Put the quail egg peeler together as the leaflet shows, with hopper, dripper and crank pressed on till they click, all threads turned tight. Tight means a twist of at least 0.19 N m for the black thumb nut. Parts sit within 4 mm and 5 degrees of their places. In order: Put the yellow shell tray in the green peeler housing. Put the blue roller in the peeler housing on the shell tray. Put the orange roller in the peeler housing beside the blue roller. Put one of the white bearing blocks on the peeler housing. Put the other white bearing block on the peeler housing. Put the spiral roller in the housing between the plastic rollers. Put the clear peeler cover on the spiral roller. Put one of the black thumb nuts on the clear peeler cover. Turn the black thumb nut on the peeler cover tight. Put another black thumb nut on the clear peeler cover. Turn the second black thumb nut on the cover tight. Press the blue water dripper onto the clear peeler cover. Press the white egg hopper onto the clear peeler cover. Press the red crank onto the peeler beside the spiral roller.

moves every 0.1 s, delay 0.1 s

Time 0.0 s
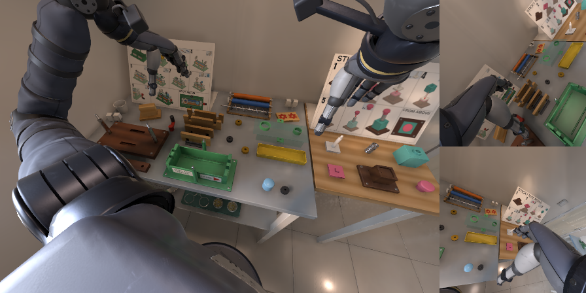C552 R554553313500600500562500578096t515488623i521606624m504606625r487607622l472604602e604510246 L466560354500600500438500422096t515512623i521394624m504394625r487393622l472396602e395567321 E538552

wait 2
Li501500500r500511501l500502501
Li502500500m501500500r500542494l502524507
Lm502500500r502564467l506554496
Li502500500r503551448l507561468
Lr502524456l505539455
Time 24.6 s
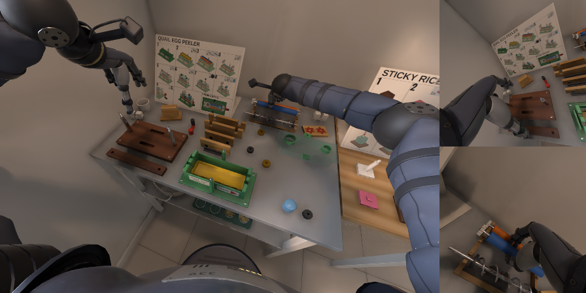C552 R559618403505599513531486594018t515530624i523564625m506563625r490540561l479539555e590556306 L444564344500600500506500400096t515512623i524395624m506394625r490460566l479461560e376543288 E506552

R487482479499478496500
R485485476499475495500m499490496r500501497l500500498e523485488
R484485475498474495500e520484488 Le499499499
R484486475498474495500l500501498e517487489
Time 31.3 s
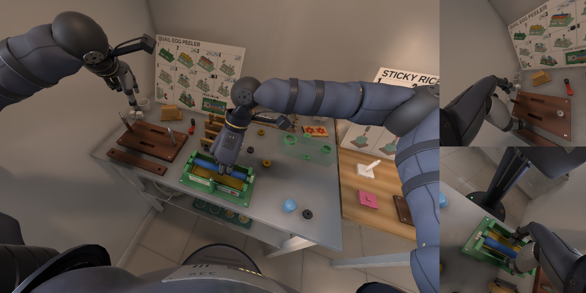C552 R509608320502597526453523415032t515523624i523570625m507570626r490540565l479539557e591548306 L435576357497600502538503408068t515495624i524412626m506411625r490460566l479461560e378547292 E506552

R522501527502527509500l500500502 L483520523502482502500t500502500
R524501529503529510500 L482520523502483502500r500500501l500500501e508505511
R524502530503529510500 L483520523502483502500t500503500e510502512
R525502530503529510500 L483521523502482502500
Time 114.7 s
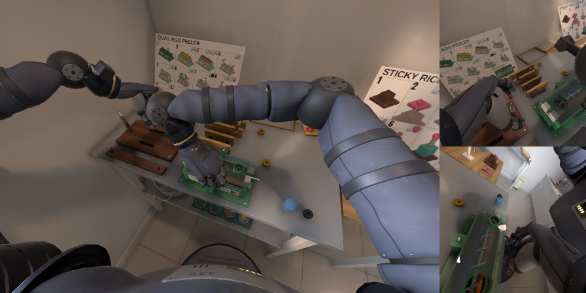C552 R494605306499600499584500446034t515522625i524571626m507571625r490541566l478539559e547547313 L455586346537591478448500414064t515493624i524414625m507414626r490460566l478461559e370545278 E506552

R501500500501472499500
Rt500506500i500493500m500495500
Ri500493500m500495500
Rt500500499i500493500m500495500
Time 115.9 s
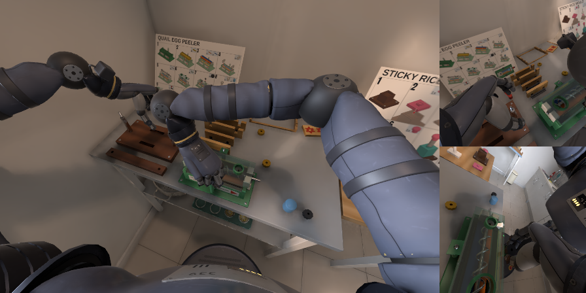C552 R494605306500600500563500423019t514529624i524562626m506564625r490541562l479540556e550547313 L455586346537591478448500414064t515493624i524414625m507414626r490460566l478461559e370545278 E506552

R500500500500554501500e542504499
R501500500500554501500r500500497l500501498
R501500500501553501500e548497493 Le500500500
R500500500501553500500r500501497l500501498
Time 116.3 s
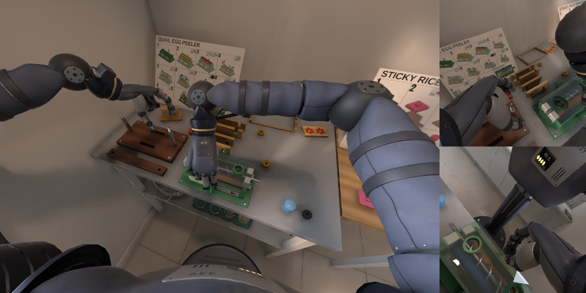C552 R494607306500600500488500401019t514529624i524563626m506563625r490541560l479540554e568550313 L455587346537591478448500414064t515493624i524414625m507414626r490460566l478461559e370545278 E506552

R500500500500554500500e545488487
R500500500500553501500
R501500500501548501500t503515496r499501499l500501499e533476485
R500500501501544501500e520460486
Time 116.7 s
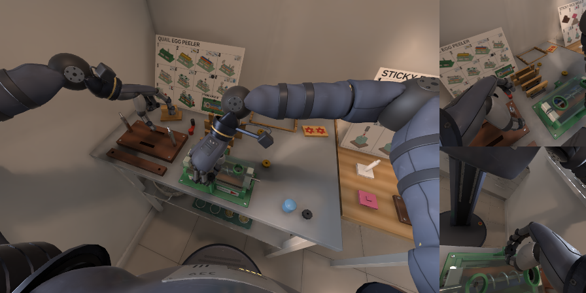C552 R494606306501600500421501439019t514529625i524563626m506563625r491541557l478541552e586545308 L455587346537591478448500414064t515493624i524414625m507414626r490460566l478461559e369546278 E506552

R500500501500537501500
R500500500500529500500e498456490
R500500500500524500500
R500500500500523500500e487463492
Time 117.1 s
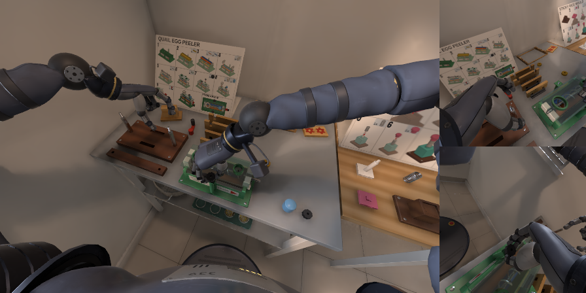C552 R494606306500600500400500491019t515529625i524563626m506563625r490542556l478542551e591528303 L455587346537591478448500414064t515493624i524414625m507414626r490460566l478461559e370546278 E506552

R501500500500523500500e494483496
R501500499500525500500e506511502
R500500500500529500500e513535508
R500500500500531500500e509543510
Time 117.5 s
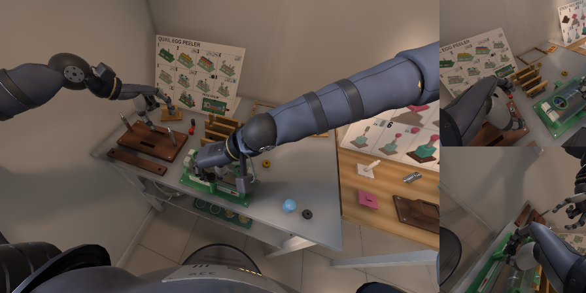C552 R494606306500600501402500520019t514529625i524563626m506563625r490542556l478542551e589521301 L455587346537590478448500414064t515493624i524414625m507414626r490460566l478461559e370546278 E506552

R501500500500535500500
R500500500500543500500
R500500500501550500500
R500500500501553500500e449508518
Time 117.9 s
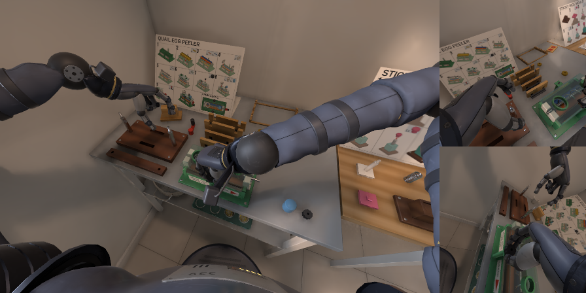C552 R494606306500600500429500571019t515529625i524563626m506563625r490542556l478542551e587535306 L455587346537591478448500414064t515493624i524414625m507414626r490460566l478461559e370545278 E506552

R500500501500554500500
R500499501500554499500e441501510
R500499500500546499500
R500499500500526499500
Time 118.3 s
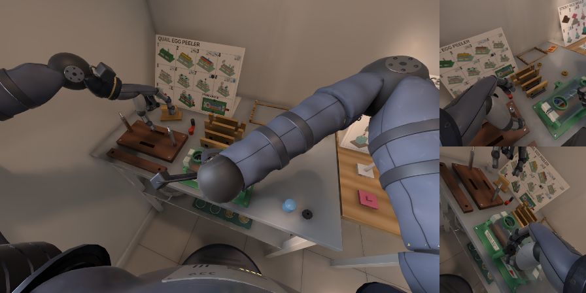C552 R494606306500600500500500600019t515529625i524563626m506563625r490542556l478542551e565538312 L455587346536591478448500414064t515493624i524414625m507414626r490460566l478461559e370546278 E506552

hold
hold
hold
Rt502509497i499494498m500496498
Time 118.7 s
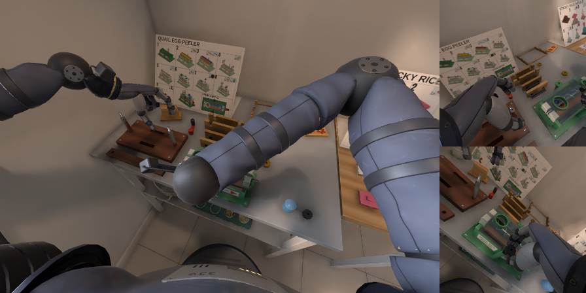C552 R494606306500600501523499597019t515529625i524562626m506563625r490542556l478542551e559539313 L455587346537591478448500414064t515493624i524414625m507414626r490460566l478461559e370545278 E506552

Rt500502500i500499500m500499500
Rt500499500i500501500m500501500
R500500500500497500500t500498500i500503500m500503500
R500500500500478500500t500497500i500504500m500504500e518489497
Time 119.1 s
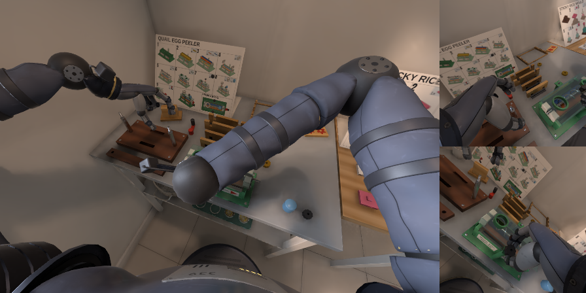C552 R494606306501600500523499597021t514527625i524563626m506564626r490542556l478542551e559539313 L455587346537591478448500414064t515493624i524414625m507414626r490460566l478461559e370545278 E506552

R500500500500458500500t500495500i500507500m500507500r500499501l500499501
R502500499500448500500r500499504l500500503
R502500499500446500500t501498500m500503500l500499504e556492486
R501500499500446500500r500499507l501498506
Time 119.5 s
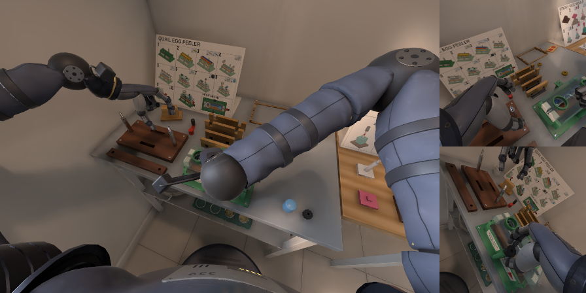C552 R494606306501600501482500598031t514523625i524569626m506569626r490542557l478542552e573535310 L455587346537590478448500414064t515493624i524414625m507414626r490460566l478461559e370546278 E506552

R500500499500448500500l501497504
R500500500499456500500r500499505l500499502e529489486
R500499500499464501500r500500502l500500502e512476488
R501500499499468501500t500501500
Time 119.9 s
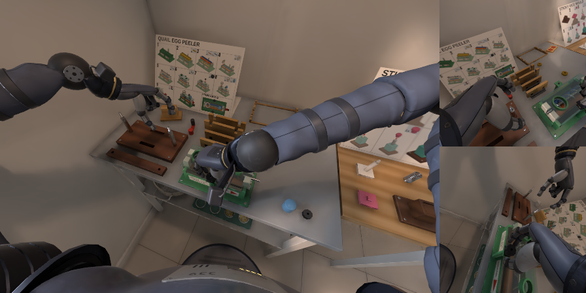C552 R494606306502600501415501553034t515522625i524571626m506571626r490540565l478539558e590531304 L455587346537591478448500414064t515493624i524414625m507414626r490460566l478461559e370546278 E506552

R500500500500470501500
R499499501500473501500e499495499
R500499502500475500500e508522504
R500500501500475500500e513543507
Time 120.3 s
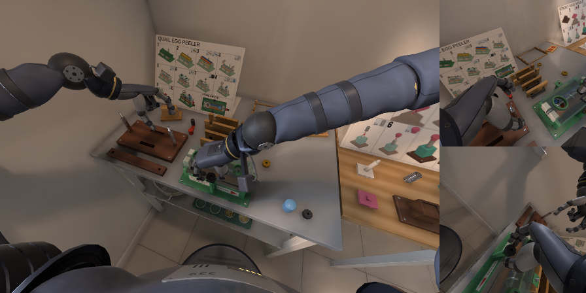C552 R494606306500600501401500511033t515523625i524571626m506571626r490540566l478540559e590523301 L455587346537591478448500414064t515493624i524414625m507414626r490460566l478461559e370546278 E506552

R501501500499472500500e509554508
R501500500500463500500e499555509
R500500500500454500500
R499500499500449500500
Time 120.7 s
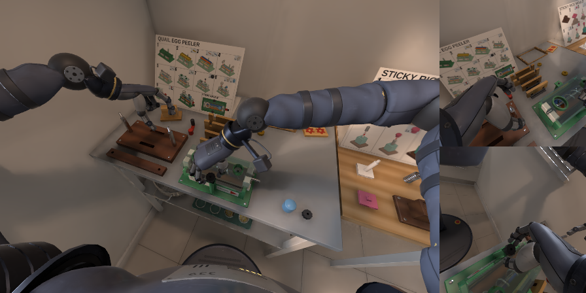C552 R494606306500600501405500467033t515523625i524571626m506571626r490540566l478540559e592544305 L455587346536591478448500414064t515493624i524414625m507414626r490460566l478461559e369546278 E506552

R499500500500447500500
R499501500500446499500e455507514
R500501500500446499500
R500500500501446499500e450492510
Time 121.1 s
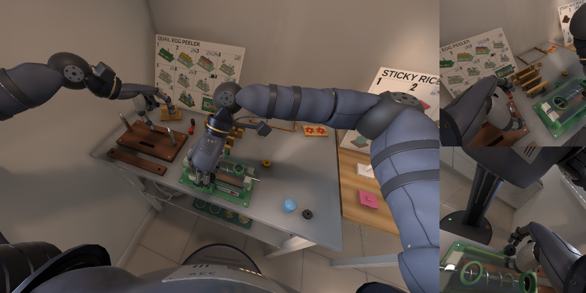C552 R494606306499600500455499411033t515523625i524571626m506571626r490540566l478540559e578553310 L455587346537591478448500414064t515493624i524414625m507414626r490460566l478461559e370545278 E506552

R500500500501445499500e451489506 Le500500500
R500500500501445499500
R500501500501446499500e458492501
R500501500502446499500
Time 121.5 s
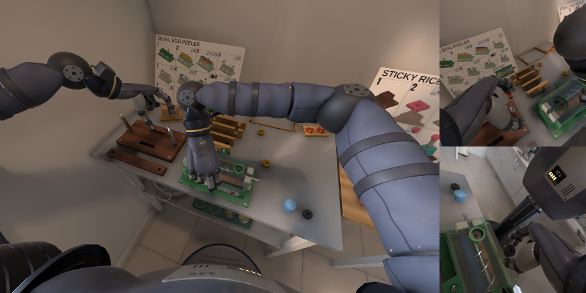C552 R494606306499600499534499406033t515523625i524571626m506571626r490540566l478540559e558552313 L455587346537591478448500414064t515493624i524414625m507414626r490460566l478461559e370545278 E506552

R500500501502446499500e470489498
R500500501502446499500e476484497 Le501501501
R500500501502448499500t500505500i500495500m500496500e483480497
R500500500501466499500t500507500i500493500m500495500
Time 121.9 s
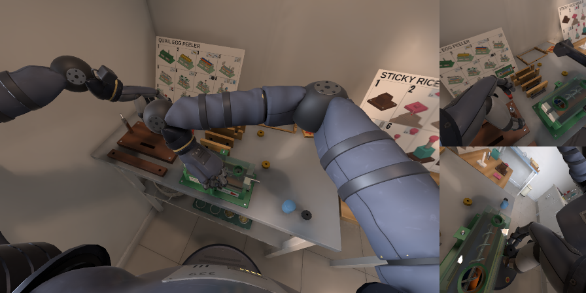C552 R494607306499600499591500458033t515523625i524571626m506571626r490540566l478540559e546548313 L455588346537591478448500414064t515493624i524414625m507414626r490460566l478461559e370546278 E506552

R500499500501486499500i500493500m500495500
Rt500506500i500493500m500494500
Rt500501499i500497499m500495499
R501500500500501500500m500497500
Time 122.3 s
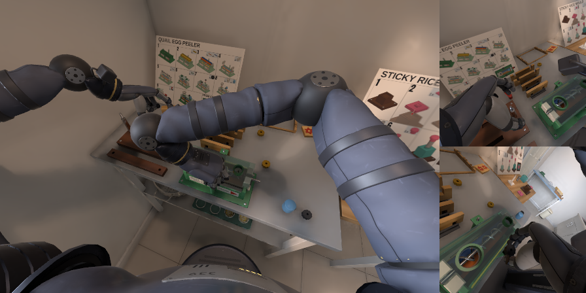C552 R494607306501600500599499489022t515528625i524564626m506565626r490540566l478540559e543545312 L455588346537591478448500414064t515493624i524414625m507414626r490460566l478461559e370546278 E506552

R500500500500503500500t500509498i499495499m500498499
R500500500500520501500t501515496i498493498m500496498r500500497l501500498e502501500
R500500500500541501500t502519495i498491498m500494497
R501500501500552500500i498491497r500500497l501501497
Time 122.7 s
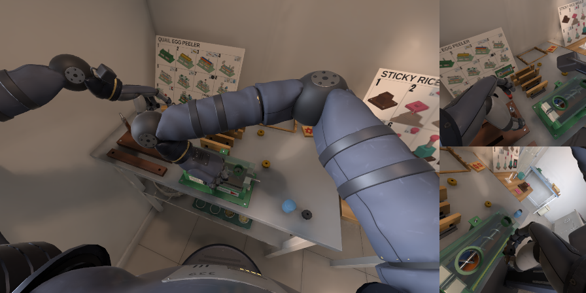C552 R494606306501600500597499477020t515528625i524563626m506564625r490540565l478540559e544544312 L455587346537591478448500414064t515493624i524414625m507414626r490460566l478461559e370545278 E506552

R501500500500554500500r500500497e524508503
R501500500500554501500i498490497m500493497l501500498
R501500500500554501500r500500497l500500498e536505501 Le500497500
R501500500500554500500
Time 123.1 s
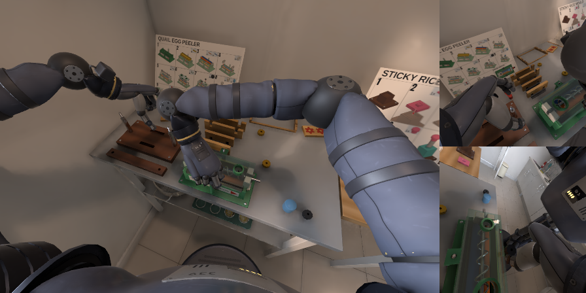C552 R494606306500600500552500415019t514529624i524563626m506564625r490540561l479540556e553548313 L455587346537591478448500414064t515493624i524414625m507414626r490460566l478461559e370545278 E506552

R500500500500553500500t504516495r500501497l500500498e543503497
R500500500500553501500e547500494
R501500500501554501500r500501498l500501498
R501500500501554501500e549490487
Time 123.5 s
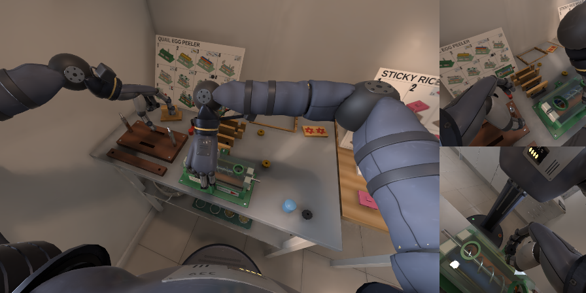C552 R494606306501600500475500403019t514529624i524563626m506564625r490541558l479540553e571549312 L455587346537590478448500414064t515493624i524414625m507414626r490460566l478461559e370545278 E506552

R500500500501553501500
R500499500501550501500t504516496r500501499l500501498e535478485
R500499500501546501500e523465486
R500500500500540501500e512454487
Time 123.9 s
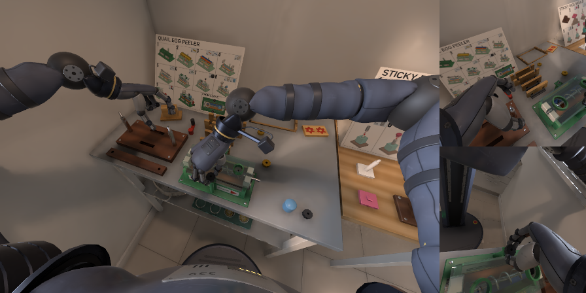C552 R494606306501600500414501449019t515529624i524563626m506564625r490541557l478542552e588543306 L455586346537591478448500414064t515493624i524414625m507414626r490460566l478461559e370545278 E506552

R500500500500531501500r499501499
R500499500501525500500
R500500500501523500500
R501500500500523500500e491475494
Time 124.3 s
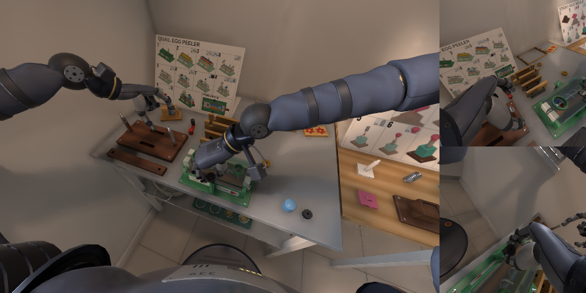C552 R494606306500600501400500496019t515529625i524563626m506563625r490542556l478542550e590525302 L455587346537591478448500414064t515493624i524414625m507414626r490460566l478461559e370545278 E506552

R501500499499524500500e504505500
R500500499499528500500e510525506
R500500500500530500500
R500500500501533500500
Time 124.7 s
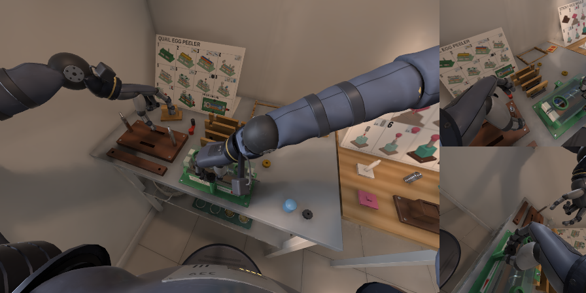C552 R494606306501600500405501532019t514529625i524563626m506564625r489543556l478542550e589523301 L455587346537590478448500414064t515493624i524414625m507414626r490460566l478461559e370545278 E506552

R500500500501542500500
R500500500500550500500e466513516
R500499500500554500500
R500500500501555500500e442505515
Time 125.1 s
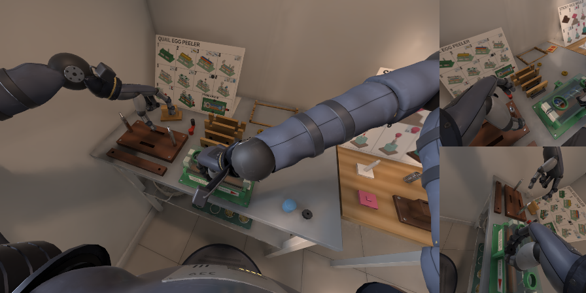C552 R494606306500600500440500580019t515529625i524563626m506564625r489543556l478542550e583531307 L455587346537591478448500414064t515493624i524414625m507414626r490460566l478461559e370545278 E506552

R500500500501555500500
R500499500500549499500
R500499500500530499500
hold
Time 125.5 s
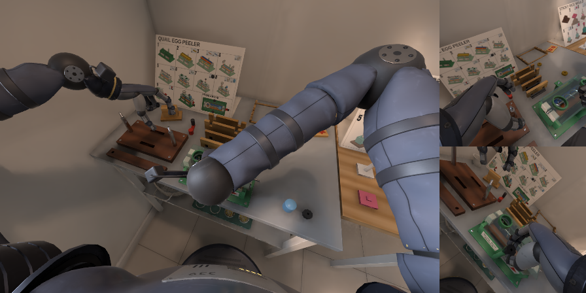C552 R494606306499600501506499600019t515529625i524563626m506563625r489543556l478542550e561535312 L455587346537591478448500414064t515493624i524414625m507414626r490460566l478461559e370545278 E506552

hold
hold
Rt503512497i499493498m500496499
Rt501503499i500498499m500499499
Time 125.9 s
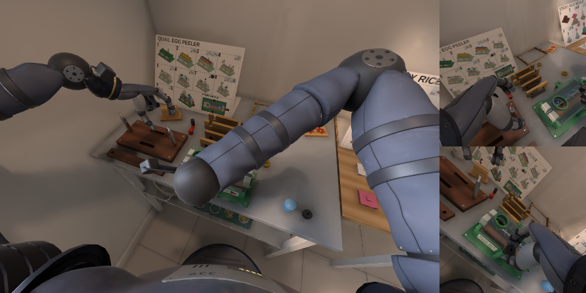C552 R494606306500600501522499597019t515529625i524563626m506563625r489543556l478542550e558536312 L455587346537591478448500414064t515493624i524414625m507414626r490460566l478461559e370545278 E506552

Rt500499500i500501500m500501500
R500500500500497500500t500498500i500502500m500502500e501495499
R500500500500478500500t500497500i499503500m500503500e518490497
R500500500499458499500t500496500i500505500m500505500
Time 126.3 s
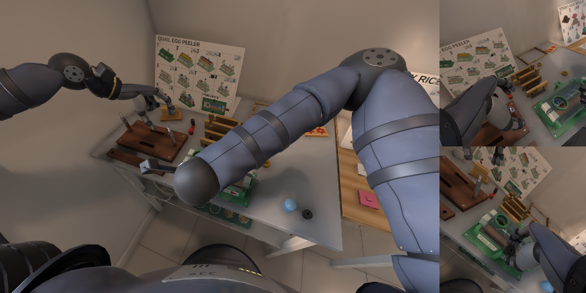C552 R494606306500600501521499598023t514527625i524564626m506565625r489543556l478542550e558535312 L455587346537591478448500414064t515493624i524414625m507414626r490460566l478461559e370545278 E506552

R502500500500448499500t500495500i500507500m500507500r501498503l500499501
R502500500500446500500t500497499m500504500r500498506l500499504e558494487
R501500499500446501500i500502499r500499505l501498507
R500499499499448500500t501500499r500500503e542488482
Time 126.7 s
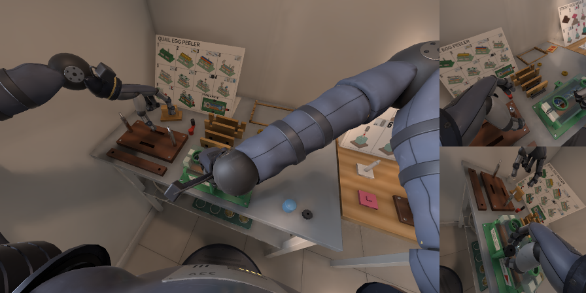C552 R494606306501600501454500589034t514522625i524571626m506571625r490541559l478541552e578532308 L455587346537591478448500414064t515493624i524414625m507414626r490460566l478461559e369545278 E506552

R500499499500456500500t501501500r500500502l500500502
R500499500500465501500r500500502l500500502e512481489
R500500500499470501500r500500502e499472491
R501500500499472501500r500500502
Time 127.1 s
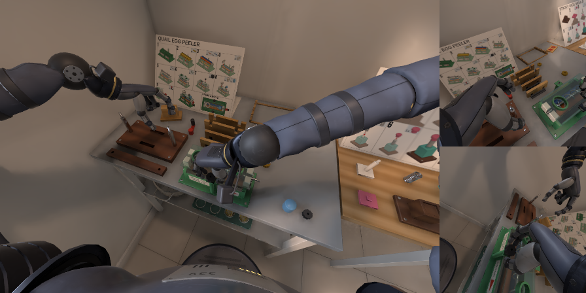C552 R494606305501600501409501542033t515523624i524571625m506571625r490541563l478540557e589526302 L455587346537591478448500414064t515493624i524414625m507414626r490460566l478461559e370545278 E506552

R500499501500475501500r500500502e495487496
R499499502500477500500r500500502l501499501e507516503
R500500501500477500500e515541508
R501500500500476500500e515550509
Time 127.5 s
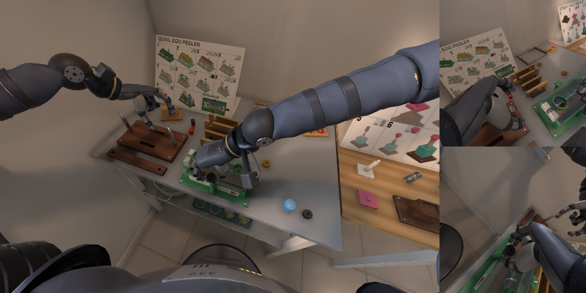C552 R494606306500600501400500505033t515523624i524571625m506571625r490541565l478540559e589521301 L455587346537591478448500414064t515493624i524414625m507414626r490460566l478461559e370545278 E506552

R501500500500470500500e509557509
R500501500500460500500
R500501500500453500500
R499500500500448500500
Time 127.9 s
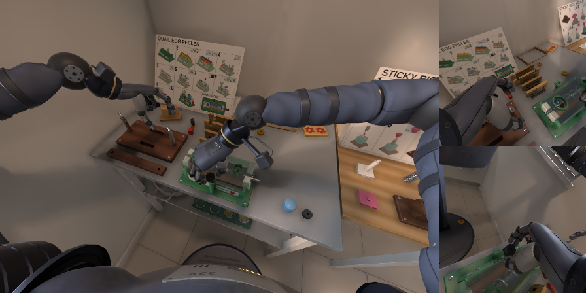C552 R494606306500600501408500460033t515523624i524571625m506571625r490541566l479539559e591544305 L455586346536591478448500414064t515493624i524414625m507414626r490460566l478461559e369545278 E506552

R499500500500446499500
R499500500500446499500e451505514
R500500500500446499500
R500500500501446499500
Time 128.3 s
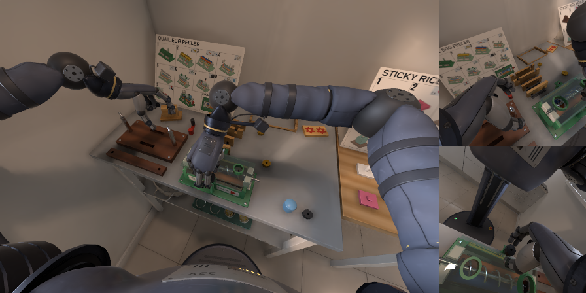C552 R494606306499600500463499407033t515523624i524571625m506571625r490541566l479539559e575552311 L455587346536591478448500414064t515493624i524414625m507414626r490460566l478461559e370545278 E506552

R500501500501446499500e451495505
R500500500501445499500
R500500500502445499500e461491500
R499500500502446499500
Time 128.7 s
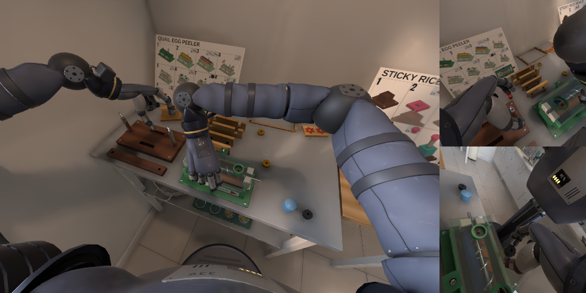C552 R494606306499600498541499409033t515523624i524571625m506571625r490541566l479539559e556552313 L455587346537591478448500414064t515493624i524414625m507414626r490460566l478461559e370545278 E506552

R500500501502446499500e473485497
R500500501502446499500e479480497
R500500501501454499500t500504500i500496500m500495500e485481497
R500500500501474499500
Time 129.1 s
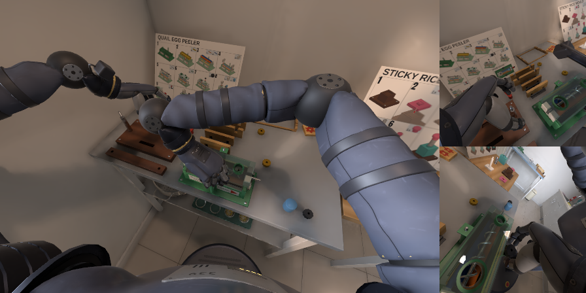C552 R494605306500600499594500466033t515523624i524571625m506571625r490541566l479539559e545546312 L455586346537591478448500414064t515493624i524414625m507414626r490460566l478461559e370545278 E506552

Rt500504500m500495500
Rt500504500i500496500m500495500
Rm500495500
Rt500499500i500496500m500498500
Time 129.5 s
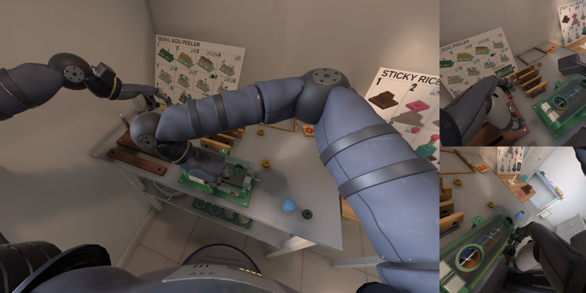C552 R494606306501600500599499489024t515527624i524566625m506565625r490541566l479539559e543544312 L455587346537591478448500414064t515493624i524414625m507414626r490460566l478461559e370545278 E506552

R500500500500508500500i500496501m500501500
R500500500500529500500t500501499i499500500m500499499
R500500500500546501500t500509498i499498499m500495498e512507502
R500500500500553501500t501515496i499495497m500492497r500500497l500500497
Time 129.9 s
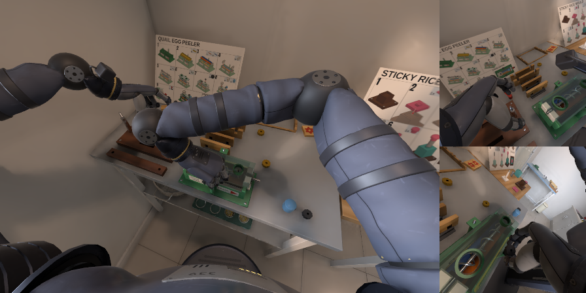C552 R494606306501600500598499479023t515526624i524563626m506565626r490541566l479539559e544545313 L455587346537591478448500414064t515493624i524414625m507414626r490460566l478461559e370545278 E506552

R500500500500554500500t502520494i499491497m499489496l501500497
R501500500500554500500r500500497e533506502
R501499500500554501500i498491497r500500497l501501497
R501499500500554501500e543502499 Le500499500
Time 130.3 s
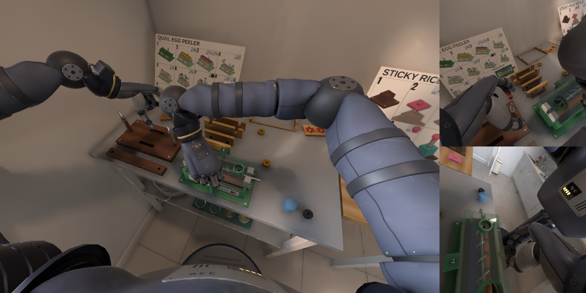C552 R494606306501600500545500411019t515530624i524563625m506564625r490540563l479539557e554548313 L455586346537591478448500414064t515493624i524414625m507414626r490460566l478461559e370545278 E506552

R501499500500554501500r500500497
R500499500500553500500r500501497l500500498e549498492
R500499500500553501500
R500499500501554501500r500501497l500500498e545488487
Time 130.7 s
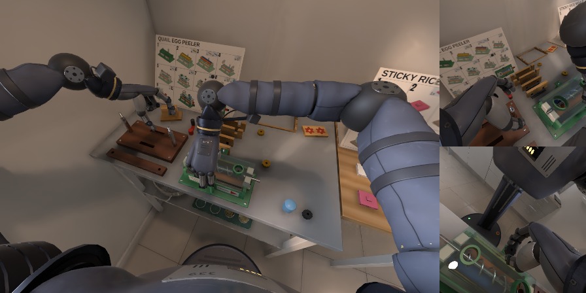C552 R494606306500600500477500403019t515530624i524563625m506563625r490540560l479540554e573549312 L455587346537591478448500414064t515493624i524414625m507414626r490460566l478461559e370546278 E506552

R500499500501552501500
R500499500500548501500e532472485
R500499500500544501500r499501499l500501499e518459486
R500499500501536500500
